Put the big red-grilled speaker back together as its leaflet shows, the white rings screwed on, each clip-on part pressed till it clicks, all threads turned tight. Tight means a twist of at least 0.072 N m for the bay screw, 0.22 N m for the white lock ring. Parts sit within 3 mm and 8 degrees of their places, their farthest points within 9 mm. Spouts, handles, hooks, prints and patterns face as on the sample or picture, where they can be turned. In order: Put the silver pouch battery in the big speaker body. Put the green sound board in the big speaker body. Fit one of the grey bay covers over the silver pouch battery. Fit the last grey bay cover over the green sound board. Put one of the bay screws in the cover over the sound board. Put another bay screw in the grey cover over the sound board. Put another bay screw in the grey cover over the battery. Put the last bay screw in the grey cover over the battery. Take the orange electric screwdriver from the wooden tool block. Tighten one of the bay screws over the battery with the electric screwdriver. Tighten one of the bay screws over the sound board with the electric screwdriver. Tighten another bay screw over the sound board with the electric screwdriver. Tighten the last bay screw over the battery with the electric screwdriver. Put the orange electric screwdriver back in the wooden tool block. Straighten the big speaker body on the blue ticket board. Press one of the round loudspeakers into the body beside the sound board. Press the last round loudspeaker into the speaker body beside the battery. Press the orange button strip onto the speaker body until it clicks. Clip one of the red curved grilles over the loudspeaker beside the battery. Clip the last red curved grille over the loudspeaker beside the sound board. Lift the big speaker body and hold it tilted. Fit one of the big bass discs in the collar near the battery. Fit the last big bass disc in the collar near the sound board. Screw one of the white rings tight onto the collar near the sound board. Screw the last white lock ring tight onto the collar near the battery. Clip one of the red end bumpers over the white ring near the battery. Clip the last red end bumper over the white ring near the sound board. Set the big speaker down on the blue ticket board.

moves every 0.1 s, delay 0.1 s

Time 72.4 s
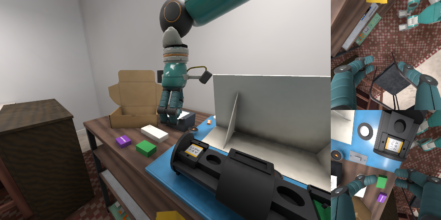C519 R507533329501600499458499409034t500474630i512525631m488525631e569449297 L427523282500600500500500400053t500536646i512465646m488466647e372457231 E491519

R520533535501516500500
R524536531501515501500
R524535529501514501500
R521530525501512500500
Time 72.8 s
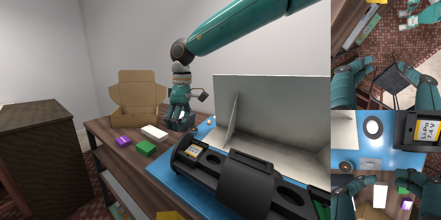C519 R517548344500600499438499421034t500474630i512525631m488525631e569461299 L427523282500600500500500400053t500536646i512465646m488466647e372457231 E491519

R517524520500509500500
R511516514500506500500
R507509508501504500500
R503504503
